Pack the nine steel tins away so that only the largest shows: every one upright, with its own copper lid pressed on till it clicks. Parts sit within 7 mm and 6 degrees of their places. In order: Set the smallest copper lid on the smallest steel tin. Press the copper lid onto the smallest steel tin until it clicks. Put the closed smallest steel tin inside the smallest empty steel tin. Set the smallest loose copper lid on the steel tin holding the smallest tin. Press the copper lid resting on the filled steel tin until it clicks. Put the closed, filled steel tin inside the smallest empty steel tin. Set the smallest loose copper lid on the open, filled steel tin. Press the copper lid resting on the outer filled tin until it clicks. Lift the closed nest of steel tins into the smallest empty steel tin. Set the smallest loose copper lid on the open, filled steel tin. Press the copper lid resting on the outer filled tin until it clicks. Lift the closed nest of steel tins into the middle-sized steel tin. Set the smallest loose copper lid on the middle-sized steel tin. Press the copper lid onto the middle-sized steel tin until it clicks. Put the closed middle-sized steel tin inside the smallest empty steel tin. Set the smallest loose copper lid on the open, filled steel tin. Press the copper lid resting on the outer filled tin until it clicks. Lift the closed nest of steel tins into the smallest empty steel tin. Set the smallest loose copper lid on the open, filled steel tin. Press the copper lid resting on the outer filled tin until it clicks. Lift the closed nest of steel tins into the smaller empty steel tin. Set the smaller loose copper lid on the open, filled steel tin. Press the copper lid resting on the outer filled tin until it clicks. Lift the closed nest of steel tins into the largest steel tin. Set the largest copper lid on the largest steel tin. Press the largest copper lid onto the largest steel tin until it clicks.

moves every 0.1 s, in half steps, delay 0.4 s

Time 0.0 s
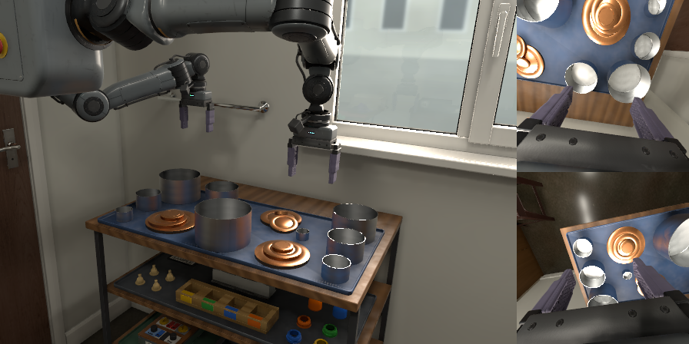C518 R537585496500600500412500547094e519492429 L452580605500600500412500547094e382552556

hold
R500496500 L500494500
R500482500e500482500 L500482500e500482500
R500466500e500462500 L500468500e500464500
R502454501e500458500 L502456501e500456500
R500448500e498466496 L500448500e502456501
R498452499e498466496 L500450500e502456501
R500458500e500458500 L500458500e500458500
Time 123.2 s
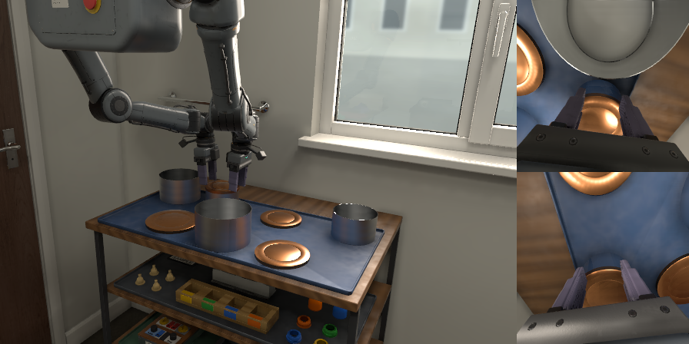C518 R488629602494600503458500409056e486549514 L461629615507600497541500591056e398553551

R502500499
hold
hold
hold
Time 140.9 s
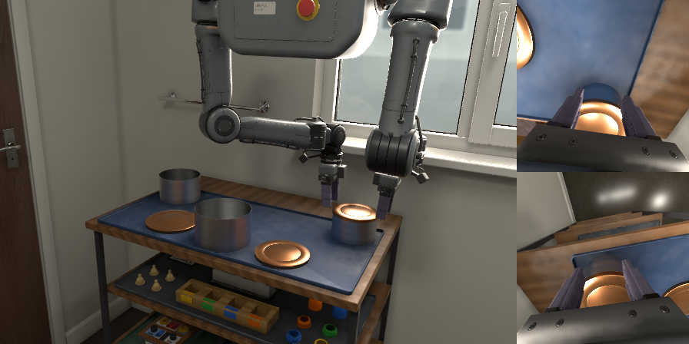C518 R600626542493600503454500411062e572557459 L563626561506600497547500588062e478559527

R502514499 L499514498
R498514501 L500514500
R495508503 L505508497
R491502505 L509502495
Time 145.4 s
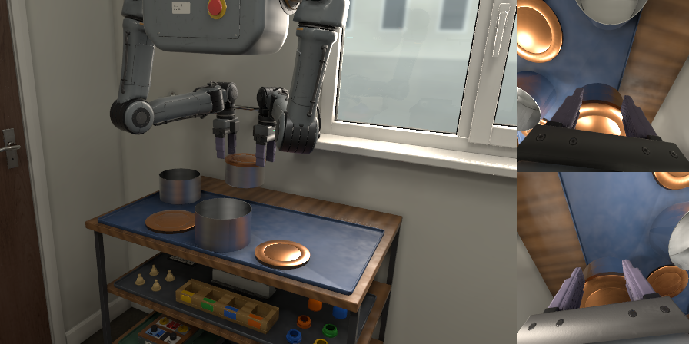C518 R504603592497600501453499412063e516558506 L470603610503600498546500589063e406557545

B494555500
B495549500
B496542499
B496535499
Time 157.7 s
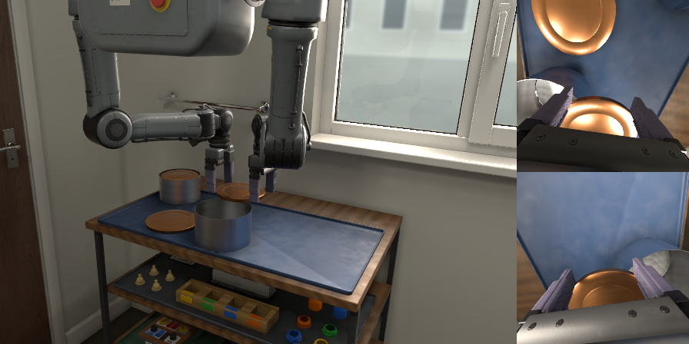C518 R505619557499600501453500412094e510557471 L471619574502600499546500589094e405559513

B521563499
B520561500
B519558500
B517553500
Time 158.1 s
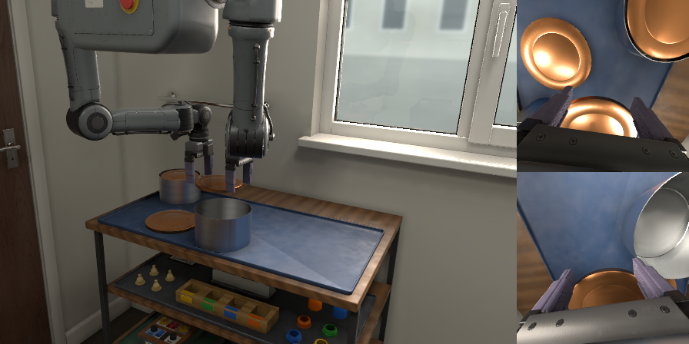C518 R485619578499600501453500412094e490557492 L451619596502600499546500589094e385559534

B515547500
B513541499
B511533499
B508525500
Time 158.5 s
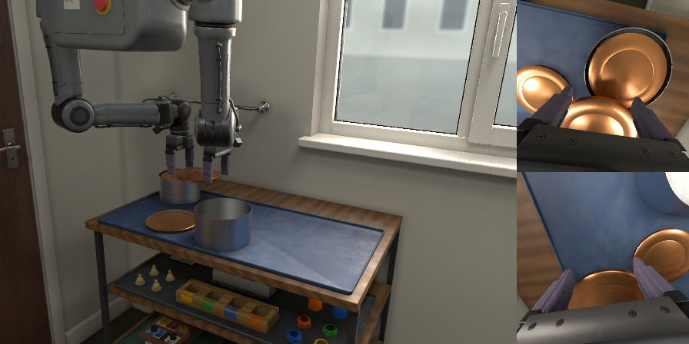C518 R466619599499600501453500412094e471557512 L432619617502600499546500589094e366559555

B505516500
B502507500
hold
hold
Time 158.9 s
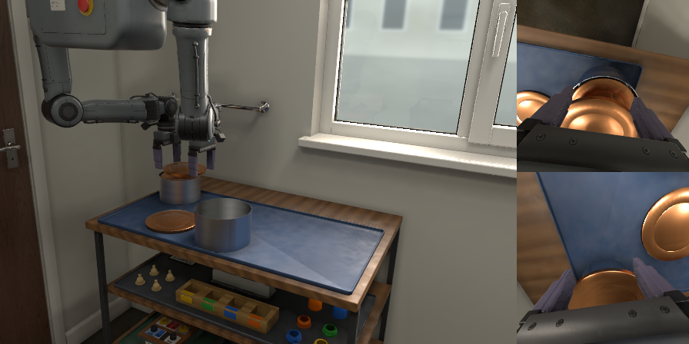C518 R454619613499600501453500412094e460557524 L420619630502600499546500589094e355559567

hold
hold
hold
hold
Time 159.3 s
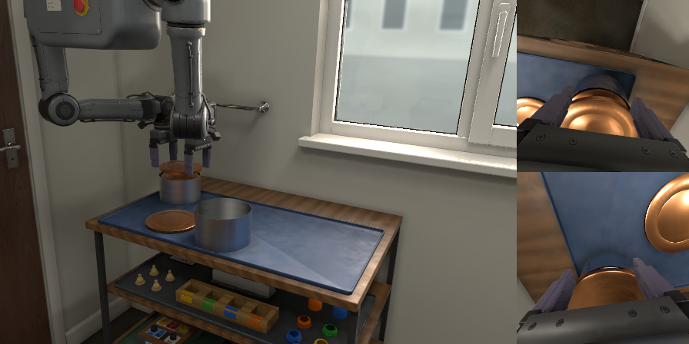C518 R452619614499600501453500412094e459557525 L418619632502600499546500589094e354559568

R479500507507498501500 L504504495501500493500
R473506509510498497500 L498510497504500491500
R473512506511498499500 L499516494506500490500
R481516506511498499500 L506518494507500492500
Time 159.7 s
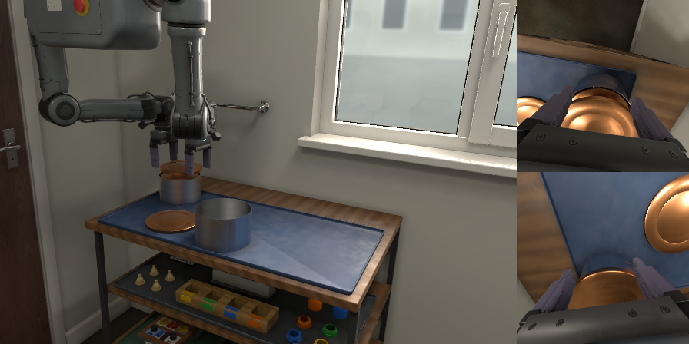C518 R452619614499600501453500412094e459557525 L418619632502600499546500589094e354559568

R485514506509498500500 L510516494503500494500
R485508506 L511510496
R486502508 L512504498
R487500510 L514500497
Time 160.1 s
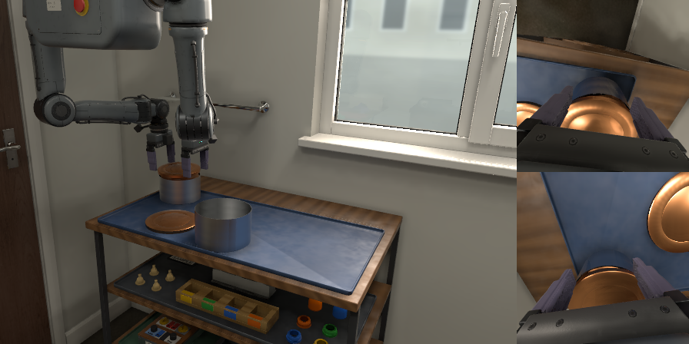C518 R450622615503600506453507412094e464558524 L416623632506600504546493589094e352559563

R488498511 L515498498
R489496513 L516498500
R488496511 L516498500
R488498511503496505500 L515498498
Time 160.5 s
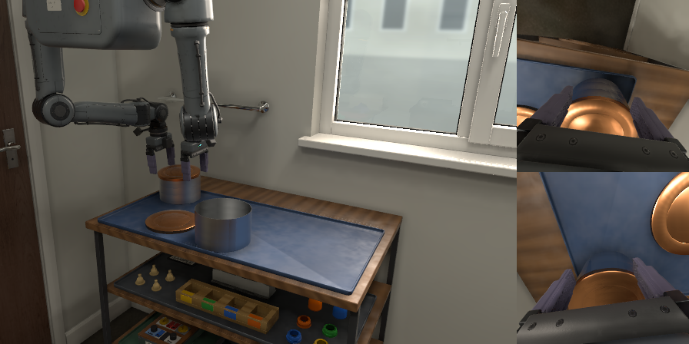C518 R450624615504600507453508412094e465557524 L416624632507600505546492588094e352559563

R488500511501496506500 L513500499495500498500
R488500511498498505500 L516500500493500499500
R488500511497498506500 L514502501493500499500
R488500511498498508500 L514502501493500499500
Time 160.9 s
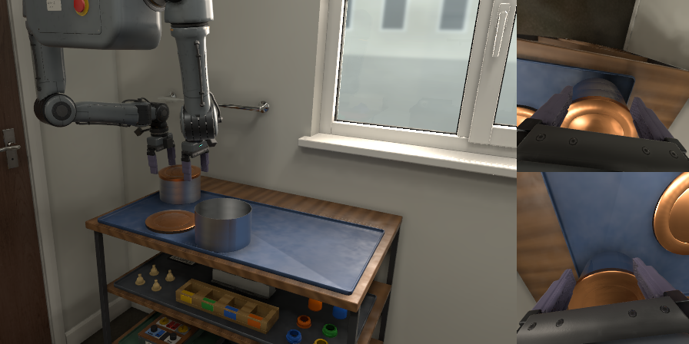C518 R450624616503600506453507412094e465557525 L416625633506600505546493589094e353559564

R488502511499498507500 L513502499495500498500
R488500511 L513502499496500498500
R488498511502498503500
hold
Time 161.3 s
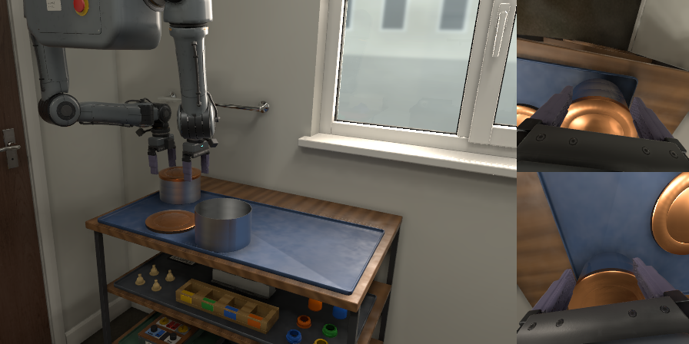C518 R450626616500600501453501412094e462557528 L416626633503600499546500589094e356559566

hold
R497496506505498504500 L505496504
R505494502 L498494508
R506488499505498504500 L494488506501500497500
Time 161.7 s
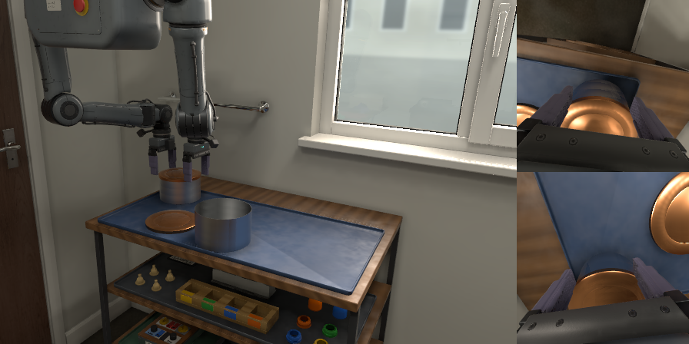C518 R450626616500600499453499412094e462557529 L416627633503600497546501589094e357559567

R501486497 L496482498501498502500
R487492501501498502500 L507488489
R480498509 L519498489500500500500
R487506510 L513508495
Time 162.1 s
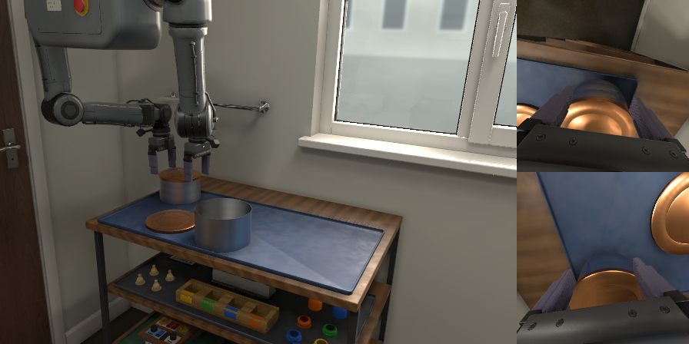C518 R451625616498600502454501411094e461557527 L416625634504600498547500588094e357559566

R495514503 L505514497
R499516498 L501514497
R500512500 L500512500
R499514498 L499514498
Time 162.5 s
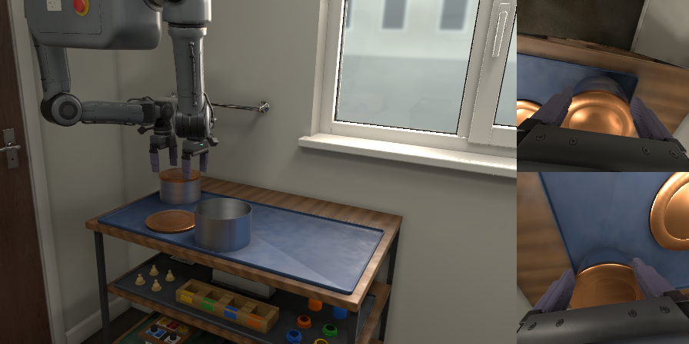C518 R448624617497600502454501411094e460557528 L418624632503600498546500589094e356559567

R499516498 L499514498
hold
hold
R499510498 L499508498
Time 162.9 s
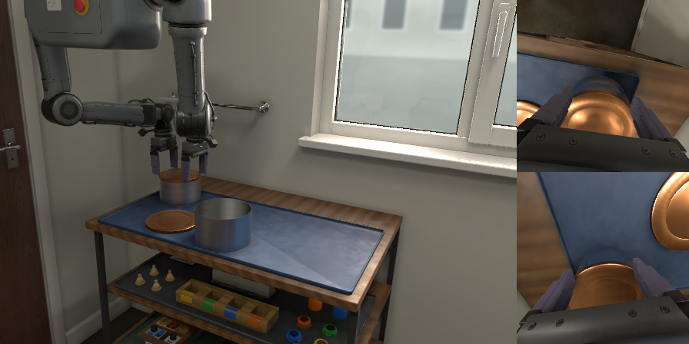C518 R448625617497600502454500411094e460556529 L418626632503600498546500589094e357559567

R499502498 L499500498
R499496498 L499492498
R502490499 L498488501
R513490495 L490490506
R522496490 L481496511
R515500489 L483500507
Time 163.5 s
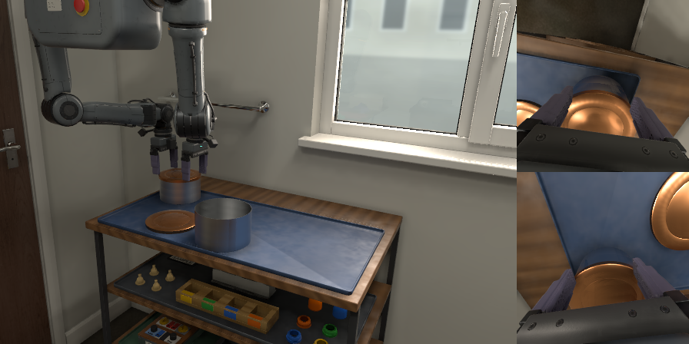C518 R448625617497600502454500411094e460557528 L418625632503600498546500589094e356559567

hold
hold
hold
R503504498498502501500 L500504500
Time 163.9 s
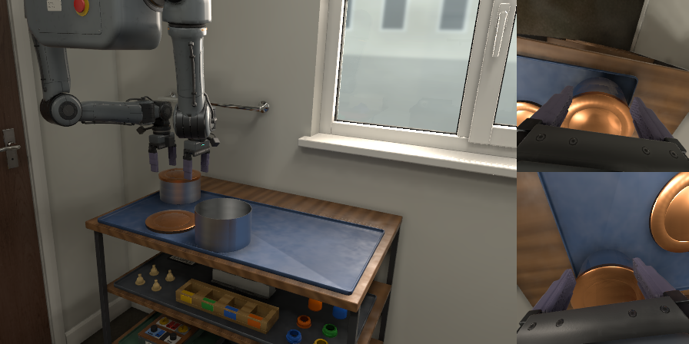C518 R451624615497600502454501411094e460557526 L416624634503600498546500589094e356559566

R503508498499502503500 L500510500
R502512499 L500514500
R500514500 L502514499
R495510503 L505508497
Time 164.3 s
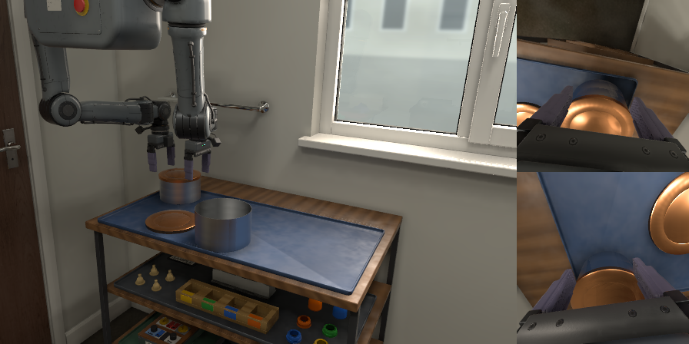C518 R451624615497600502454500411094e460557526 L415624634503600498546500589094e356559566

R491504505 L510502497
R488500507 L512502493
R486500508 L516502491
R480500509 L522500490501500497500
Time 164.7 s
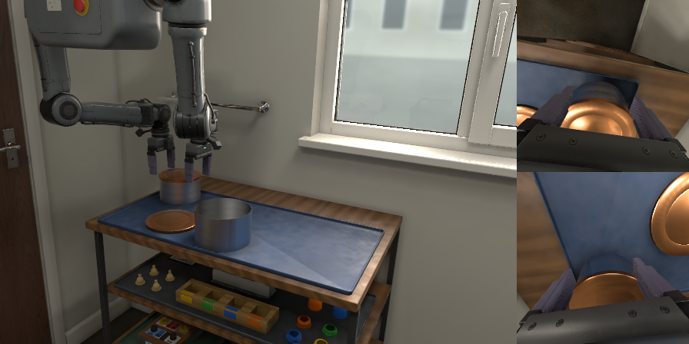C518 R451627615496600502454500411094e461557527 L416627633503600498546500589094e356559566

R473500513 L527500487
L529500486
R473496513 L529498486
R475480512 L530482483
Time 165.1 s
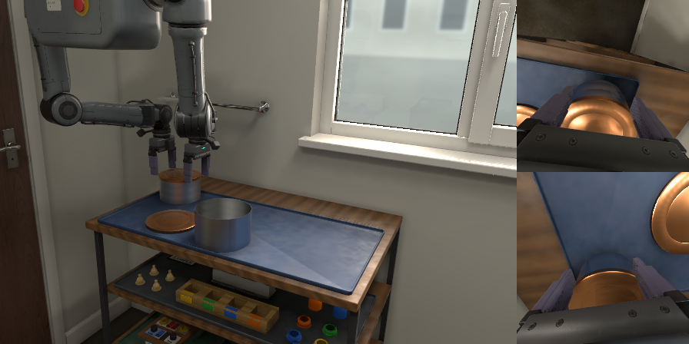C518 R450627616498600501453500412094e461557528 L416627633502600499546500589094e356559567

R478460506 L534460479
R490436490 L547438462
R506426469 L560428440
R517432449 L574432419
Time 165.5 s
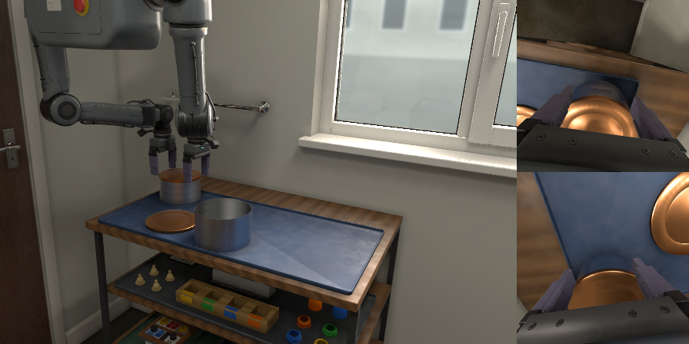C518 R450626615499600499453499412094e461557528 L417626633500600499546501589094e354559568

R524440436 L579440409
R527444434 L583444407
R527448434 L583444407e521500504
R526452437 L581444408
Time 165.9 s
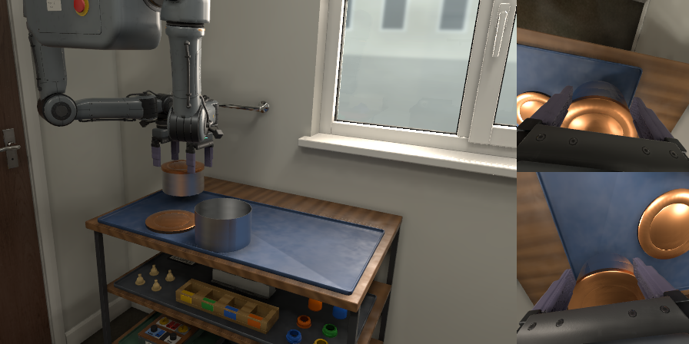C518 R457613606500600499453499411094e456559517 L423614623499600500546501589094e351559569

R524456441 L579446412
R513464454 L569456427
R501476474e455488486 L556464445
R488486495e472492495 L541474467
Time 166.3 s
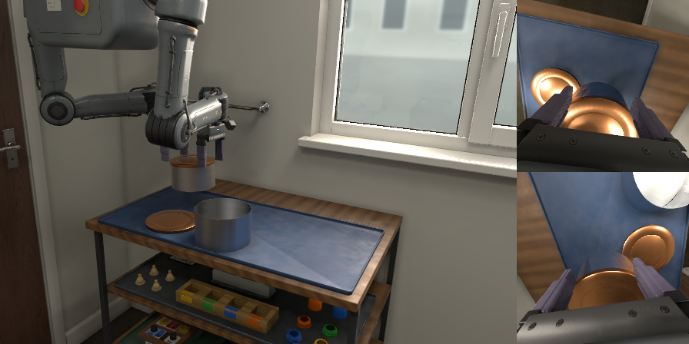C518 R468603588500600500453500412094e446558504 L435604605498600500546501589094e352559574

hold
L530486488
L530486488
R476496514505498509500
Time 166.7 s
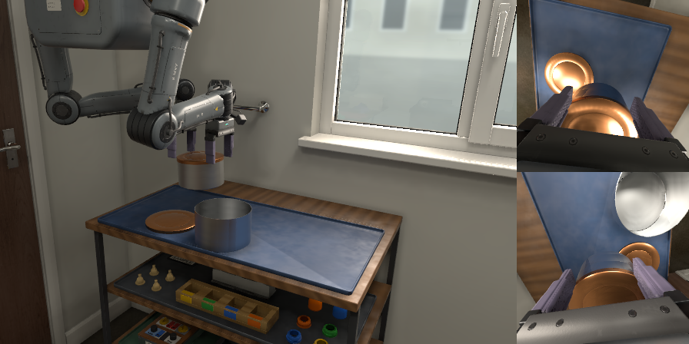C518 R475598578500600500453500412094e440556498 L441599595498600500546501589094e355559576

B499498500
B494492500
B486482500
B478471500
B472462500
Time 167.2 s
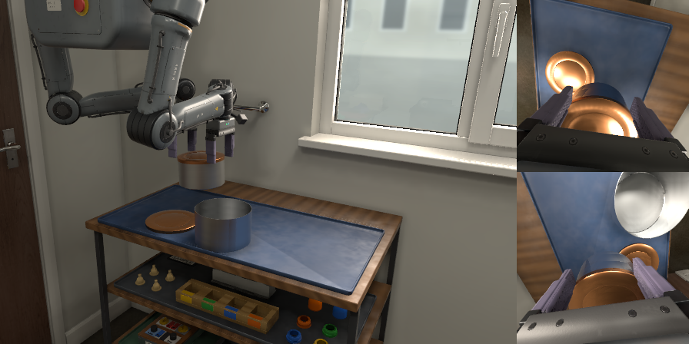C518 R475598578500600499453500412094e441556498 L441599595498600500546501589094e356559576

B467456500
B465453500
L529486486 B465453500
R475496517 B466455501
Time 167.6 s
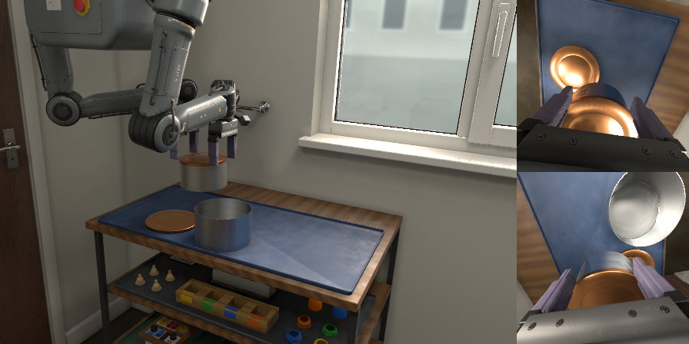C518 R479598567500600499453500412094e447556484 L446599585498600500546501589094e362559562

B470461501
B476469500
B484478500
B492489500
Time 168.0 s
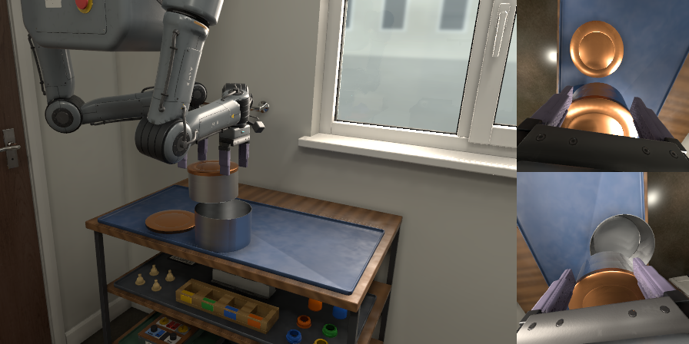C518 R490598543500600499453500412094e457556461 L457599560498600500546501589094e372559539

hold
hold
hold
hold
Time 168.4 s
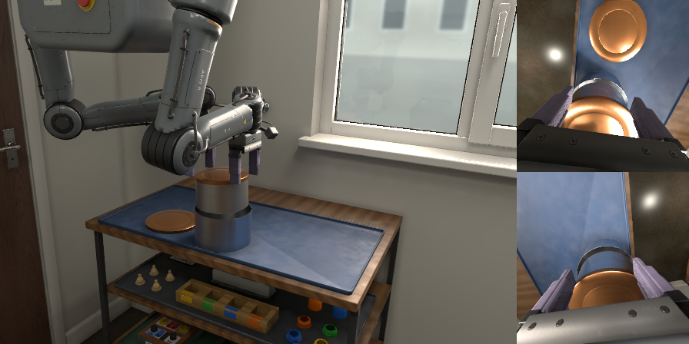C518 R497598528500600499453499412094e463556448 L463599545498600499546501589094e377559527

hold
hold
hold
Re482496505
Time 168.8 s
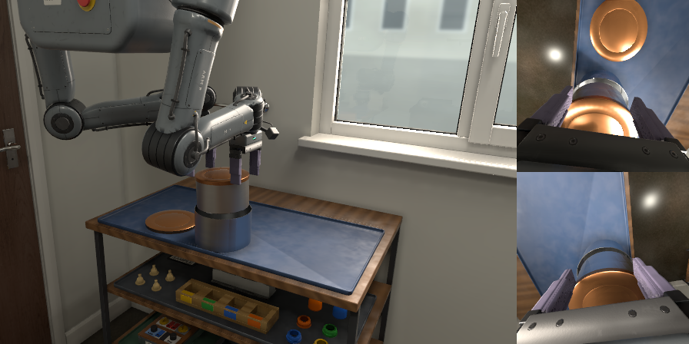C518 R496598529500600499453500412094e462556449 L463599546498600500546501589094e377559527

Re491498500
Re492498498
R476502518507498512500 L531488489499500489500
R479510519509498516500e466494510 L534492490501500493500
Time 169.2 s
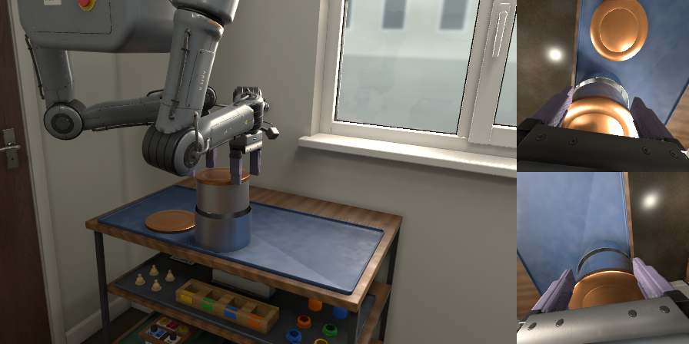C518 R496598529500600499453500412094e463557448 L463599546498600500546501589094e377559527

R479528519511498515500 L534510490501500493500
R477546516 L533534488500500491500
R474562515506498510500 L529552486
R474570515 L527560487
